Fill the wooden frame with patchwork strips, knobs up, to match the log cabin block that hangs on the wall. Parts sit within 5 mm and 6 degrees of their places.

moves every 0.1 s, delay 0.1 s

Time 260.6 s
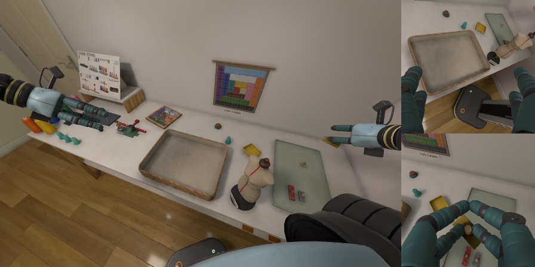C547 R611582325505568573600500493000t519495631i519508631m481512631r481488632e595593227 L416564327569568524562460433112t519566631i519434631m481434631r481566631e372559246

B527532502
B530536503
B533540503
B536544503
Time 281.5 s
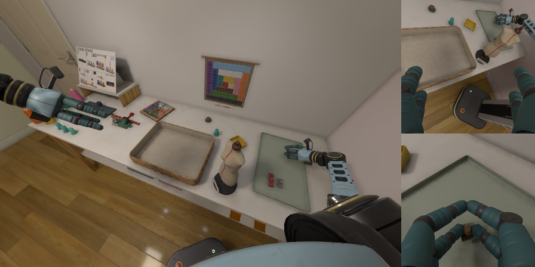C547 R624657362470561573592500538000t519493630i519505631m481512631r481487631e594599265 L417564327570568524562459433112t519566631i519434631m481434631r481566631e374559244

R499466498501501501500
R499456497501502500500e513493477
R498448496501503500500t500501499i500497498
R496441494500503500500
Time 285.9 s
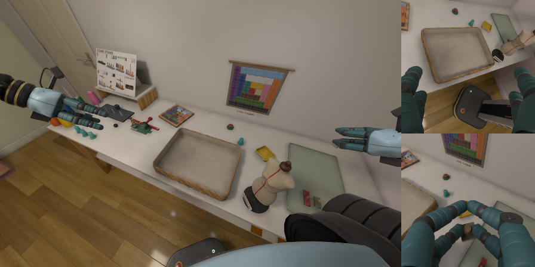C547 R607577318489560579599500514000t519492630i519506630m481512631r481488631e590595223 L417564327570568524562460433112t519566631i519434631m481434631r481566631e371559246

B550545511
B552547511
B553548511
B553548511
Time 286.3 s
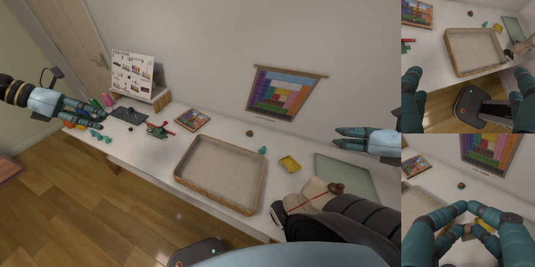C547 R607577318489560579599500514000t519492630i519506630m481512631r481488631e593595221 L417564327570568524562460433112t519566631i519434631m481434631r481566631e374559245

B553548512
B553548512
B552547511
B551546511
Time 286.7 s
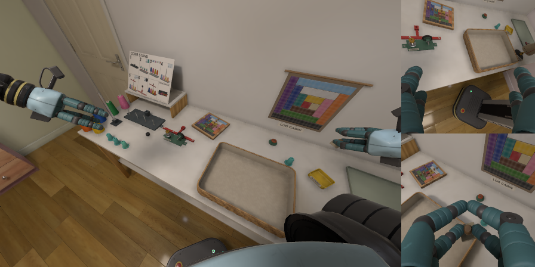C547 R608577317489561579599500514000t519492630i519506630m481512631r481488631e590595223 L417564327570568524562460433112t519566631i519434631m481434631r481566631e371559246

B549544511
B547542510
B544539509
B541537509
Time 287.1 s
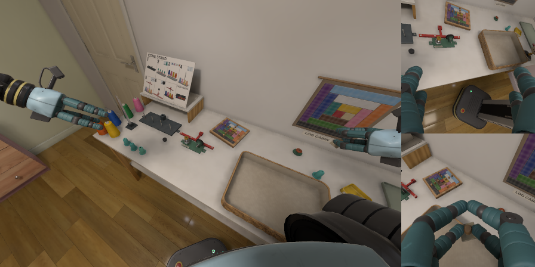C547 R608577317489561579599500514000t519492630i519506630m481512631r481488631e591595222 L417564327570568524562459433112t519566631i519434631m481434631r481566631e372559245

B538534508
B534531507
B530527506
B526523506
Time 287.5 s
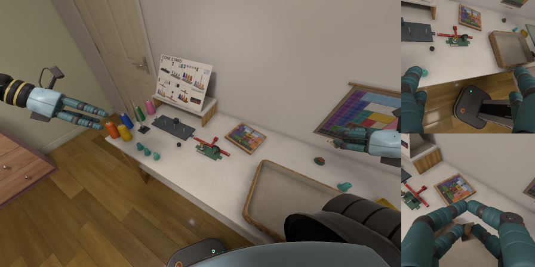C547 R608577317489561579599500514000t519492630i519506630m481512631r481488631e592595221 L417564327570568524562459433112t519566631i519434631m481434631r481566631e373559245

B521518505
B516514503
B511510502
B507506501
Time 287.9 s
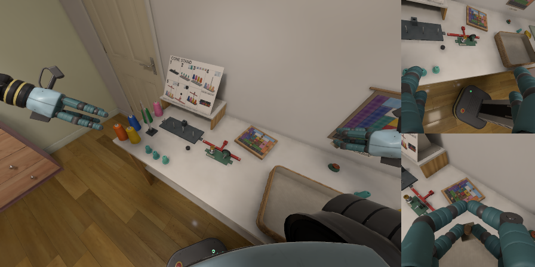C547 R608577317489561579599500514000t519492630i519506630m481512631r481488631e593595220 L417564327570568524562459433112t519566631i519434631m481434631r481566631e374559244

hold
hold
hold
hold
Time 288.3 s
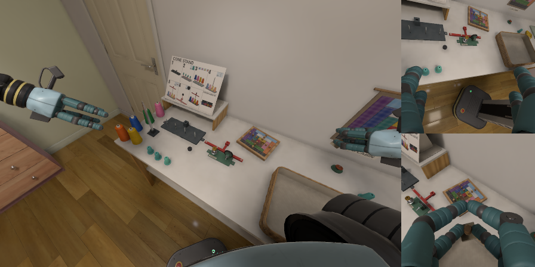C547 R608577317489560579599500514000t519492630i519506630m481512631r481488631e593595221 L417564327570568524562459433112t519566631i519434631m481434631r481566631e374559245

hold
hold
hold
hold
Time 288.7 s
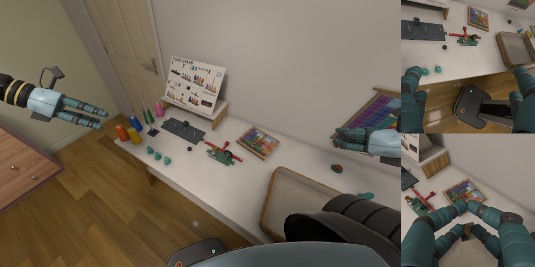C547 R608577318489561579599500514000t519492630i519506630m481512631r481488631e594595221 L417564327570568524562459433112t519566631i519434631m481434631r481566631e375559245

hold
R499507508500499500500
R497516518500498500500
R495526530500496500500
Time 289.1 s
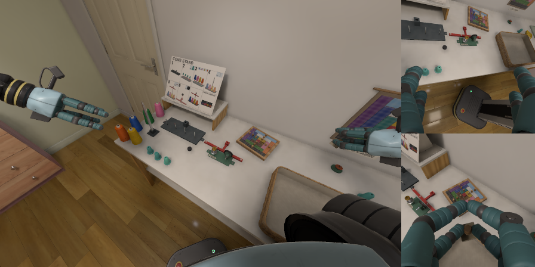C547 R607579319488561579599500515000t519492630i519506630m481512631r481488631e594595222 L417564327570568524562460433112t519566631i519434631m481434631r481566631e374560245

R494533537500495500500
R493539543500494500500
R492543547500493500500
R492546549501492500500
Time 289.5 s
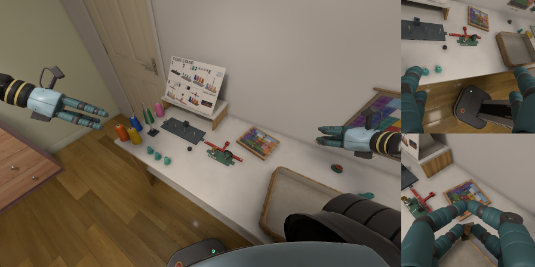C547 R605590332483561578598500521000t519492630i519506630m481512631r481488631e596596228 L417564327570568524562460433112t519566631i519434631m481434631r481566631e374559245

R491547549501492499500
R490548549500492499500
R490548548500491499500
R490548548500491500500e507499539
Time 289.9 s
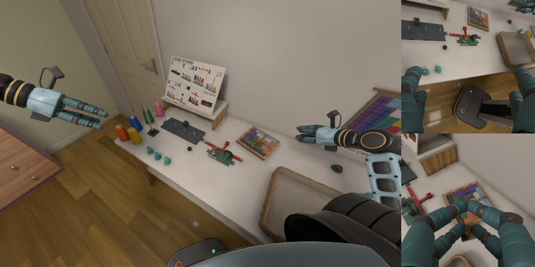C547 R602606349475561576595500531000t519492630i519506630m481512631r481488631e599597239 L417564327570568524562460433112t519566631i519434631m481434631r481566631e374559244

R491549547501491500500
R491550546501492500500
R491550545500492499500
R491551543500492499500
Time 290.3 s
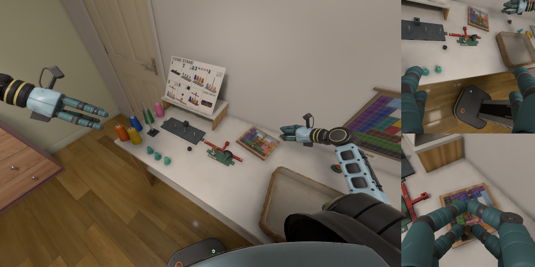C547 R599623366467560573591501541000t519492630i519506630m481512631r481488631e599597254 L417564327570568524562460433112t519566631i519434631m481434631r481566631e374559244

R491552542500493499500
R492552538501494499500
R493550532501495499500
R494546523500496499500
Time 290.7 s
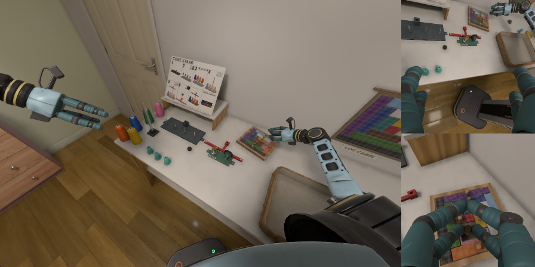C547 R596641380461560570587500549000t519492630i519506630m481512631r481488631e593599271 L417564327570568524562460433112t519566631i519434631m481434631r481566631e374559244

R495540514
R496533507
R497525502500499500500
R498515500
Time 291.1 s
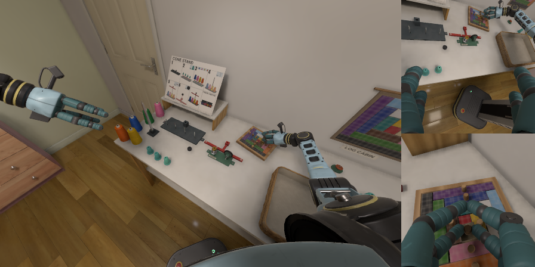C547 R595655385459560568586500552000t519492630i519506630m481512631r481488631e586598282 L417564327570568524562460433112t519566631i519434631m481434631r481566631e374559244

R499506499
hold
hold
hold
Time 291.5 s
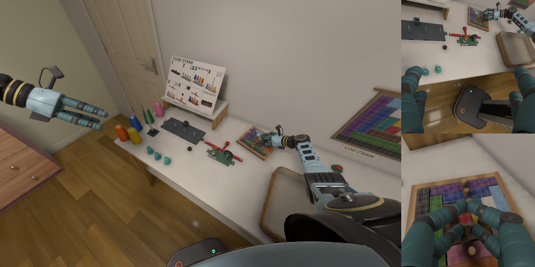C547 R595658385458560568585500552000t519492630i519506630m481512631r481488631e585598283 L417564327570568524562460433112t519566631i519434631m481434631r481566631e374559244

R500500498500502500500
R500502498500504500500
R500503499
R500504499
R500505499
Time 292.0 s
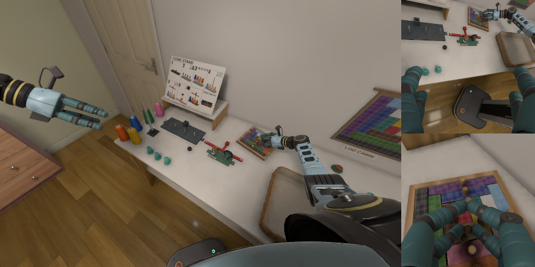C547 R595659385461560569587500549000t519492630i519506630m481512631r481488631e585599282 L417564327570568524562459433112t519566631i519434631m481434631r481566631e374559244

R500506499
R499505499
R499504498
R500502498
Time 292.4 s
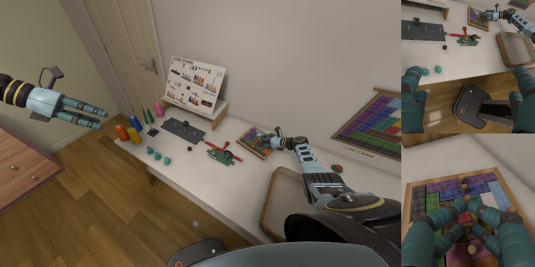C547 R595661385461560569587500549000t519492630i519506630m481512631r481488631e584598284 L417564327570568524562459433112t519566631i519434631m481434631r481566631e374559244

hold
R500500499
hold
hold
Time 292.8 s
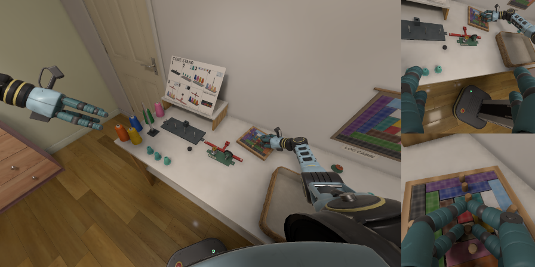C547 R595661385461560569587500549000t519492630i519506630m481512631r481487631e584598284 L417564327570568524562460433112t519566631i519434631m481434631r481566631e374559244

hold
Rt500501500i500498499m500495499r500505498
Rt500495500i500505500m500501499r500500499
Rt500489501i500512501m500506500r500494500
Rt500488501i500514501m500508500r500493500
Rm500508501r500493500
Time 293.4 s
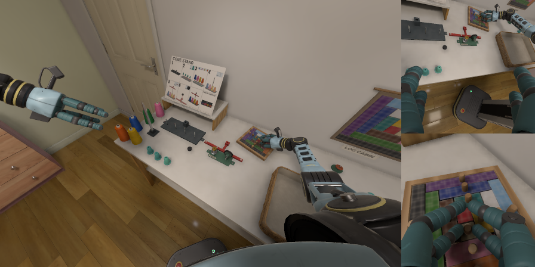C547 R595662385461560569587500549010t519486631i519512631m481514631r481485631e584598284 L417564327570568524562459433112t519566631i519434631m481434631r481566631e374559244

Rt500496500i500506500m500508501
Rr500496500
Rm500505500r500498500
Rr500500499
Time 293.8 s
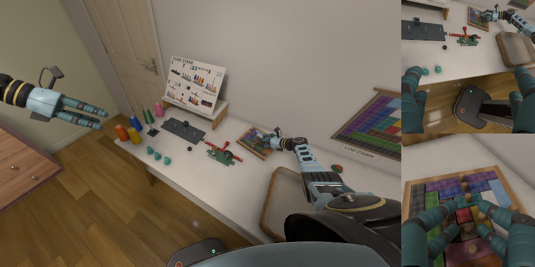C547 R595661385461560569587500549024t519480631i519520631m481522631r481479631e584598284 L417564327570568524562459433112t519566631i519434631m481434631r481566631e374559244

Rr500501500
R500494499
R500487499m500501500
R502476497m500498500
R503466492m500497500
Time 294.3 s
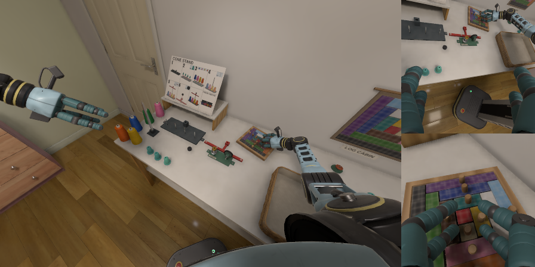C547 R595660385461560569587500549025t519480631i519520631m481523631r481480631e584598283 L417564327570568524562459433112t519566631i519434631m481434631r481566631e374559244

R506457486
R509451480
R511449476
R512451475
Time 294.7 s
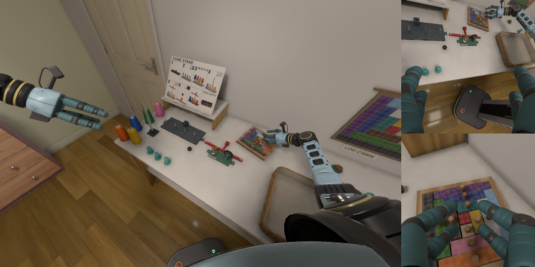C547 R598645381461561569587500549025t519480631i519520631m481521631r481480631e593598270 L417564327570568524562459433112t519566631i519434631m481434631r481566631e374559244

R511457477
R510464480
R508474485e512491485
hold
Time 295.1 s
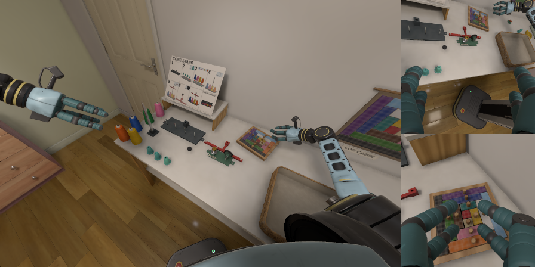C547 R601631374461561569587500549025t519480631i519520631m481521631r481480631e599596262 L417564327570568524562459433112t519566631i519434631m481434631r481566631e374559244

hold
R500498498
hold
hold
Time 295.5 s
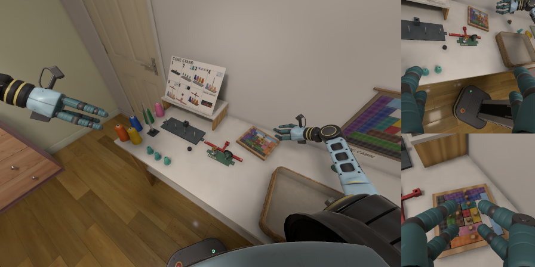C547 R602629372461560569587500549025t519480631i519520631m481521631r481480631e600595261 L417564327570568524562459433112t519566631i519434631m481434631r481566631e374559244

hold
hold
hold
hold
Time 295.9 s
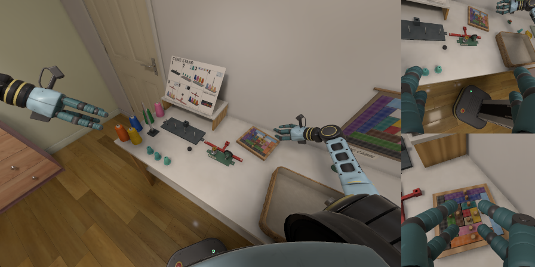C547 R602629372461560569587500549025t519480631i519520631m481521631r481480631e600595261 L417564327570568524562460433112t519566631i519434631m481434631r481566631e374559244

hold
hold
hold
hold
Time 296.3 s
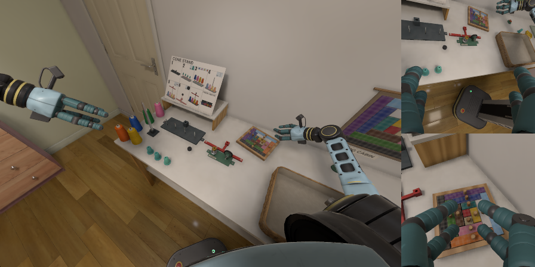C547 R602629372461560569587500549025t519480631i519520631m481521631r481480631e600595261 L417564327570568524562460433112t519566631i519434631m481434631r481566631e374559244

done
